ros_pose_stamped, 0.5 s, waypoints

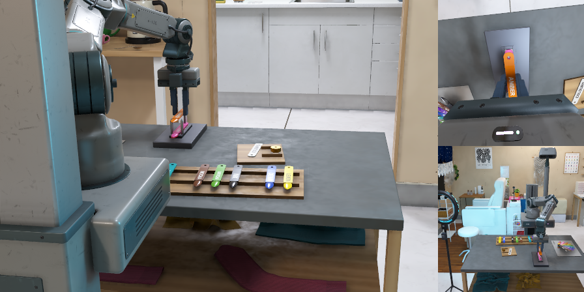R 729 -13 81, 0 0 -100, -2 -100 0, 19. Base. Camera -912 -427 508, 94 17 -30, 18 -98 -2
pose: {position: {x: 0.7289, y: -0.0128, z: 0.0814}, orientation: {x: 1.000, y: -0.008, z: 0.000, w: 0.002}}
gripper: {position: 0.0190}
base: {forward: 0.0000, left: 0.0000, turn_left: 0.000}

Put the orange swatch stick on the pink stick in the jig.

pose: {position: {x: 0.7292, y: -0.0127, z: 0.0734}, orientation: {x: 1.000, y: -0.008, z: 0.000, w: 0.002}}
gripper: {position: 0.0101}
